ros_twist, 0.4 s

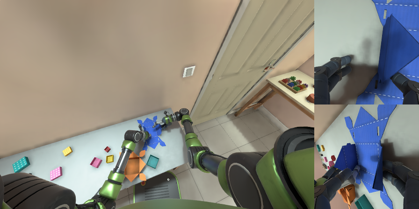R 490 -54 62, -11 70 -71, 10 -70 -71, 61, tips 0 -39 145, 12 39 146, -12 39 147. L 430 75 23, 25 15 -96, 17 -98 -11, 60, tips 0 39 145, 12 -39 147, -12 -38 147. Base. Camera 104 -8 903, 59 -6 -81, -11 -99 0

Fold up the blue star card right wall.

right_twist: {linear: {x: -0.015, y: 0.107, z: -0.007}, angular: {x: 0.00, y: 0.00, z: 0.00}}
right_gripper: {position: 0.060}
right_thumb: {thumb_x: 0.000, thumb_y: 0.000, thumb_z: 0.000}
right_index: {index_x: 0.000, index_y: 0.000, index_z: 0.002}
right_middle: {middle_x: 0.000, middle_y: 0.000, middle_z: 0.000}
left_twist: {linear: {x: 0.000, y: 0.000, z: 0.000}, angular: {x: 0.00, y: 0.00, z: 0.00}}
left_gripper: {position: 0.067}
left_thumb: {thumb_x: 0.000, thumb_y: 0.000, thumb_z: 0.000}
left_index: {index_x: 0.000, index_y: 0.000, index_z: 0.000}
left_middle: {middle_x: 0.000, middle_y: 0.000, middle_z: 0.000}
cmd_vel: {linear: {x: 0.000, y: 0.000}, angular: {z: 0.000}}
